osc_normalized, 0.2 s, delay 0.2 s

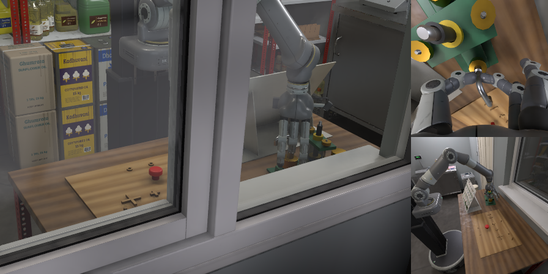R 719 92 925, 5 -1 -100, 76 -65 4, 4, tips 0 -17 158, 30 95 176, 0 11 159, -30 94 176. Base. Camera 1800 -945 1641, -75 51 -43, 54 84 6

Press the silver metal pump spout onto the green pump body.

[0.002, 0.000, 0.064, 0.000, 0.000, 0.000, 0.84, 0.000, -0.017, 0.003, 0.000, 0.000, 0.000, 0.000, 0.022, 0.002, 0.000, 0.000, 0.000, 0.000, 0.000, 0.000]
